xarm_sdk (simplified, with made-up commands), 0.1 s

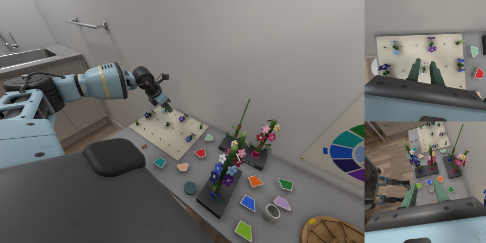R 463 -91 329, -8 67 -73, 99 12 0, 42. L 529 501 104, 45 -10 -89, -18 -98 2, 25. Base. Head 44 42. Camera 177 58 522, 53 52 -67, 70 -71 0
right.set_servo_cartesian([462.7, -90.7, 329.0, -179.7, -42.7, 96.8])
right.set_gripper_position(323)
left.set_servo_cartesian([529.2, 501.0, 104.0, 178.6, -27.3, -9.5])
left.set_gripper_position(192)
base.move(0.0, 0.0, 0.0)
head.move(44.4, 42.1)

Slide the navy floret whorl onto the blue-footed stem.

left.set_servo_cartesian([514.3, 554.1, 91.1, 178.9, -26.2, -2.1])
base.move(0.0, 0.1, 0.0)
